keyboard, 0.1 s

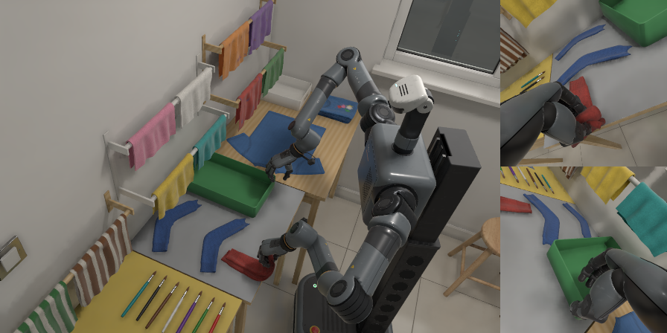R 202 1220 1236, 1 100 0, -99 1 -11, 35, tips 17 21 124, 26 72 125, 6 72 125, -15 73 121. L 164 1288 878, 9 100 -1, 97 -9 -21, 2, tips 17 -41 122, 25 -58 124, 6 -60 124, -13 -54 121. Base. Camera 1346, 5 68 73, 100 -7 0

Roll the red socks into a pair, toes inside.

L> a1 f1 s1 k1 l3 x2
